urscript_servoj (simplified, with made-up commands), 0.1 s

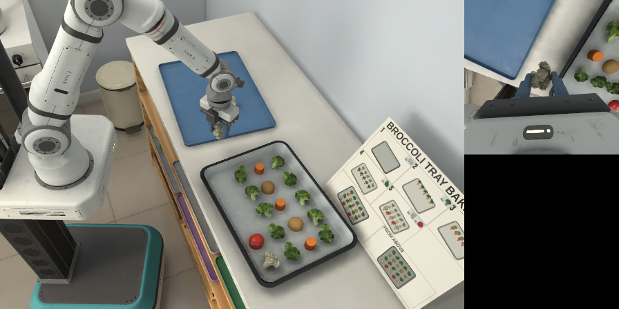R joints -17 25 116 1 39 -38, 506 137 104, 0 1 -100, 81 -58 0, 40. Torso joints 534. Base. Camera 514 -705 1030, 3 63 -78, 100 0 4
servoj([-0.2934, 0.4358, 2.0233, 0.0132, 0.6798, -0.6689])
rq_move(162)
set_torso([0.534])
set_base([0.000, 0.000, 0.0000])

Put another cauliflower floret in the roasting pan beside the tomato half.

servoj([-0.1763, 0.4414, 2.0146, 0.0086, 0.6838, -0.7773])
rq_move(165)
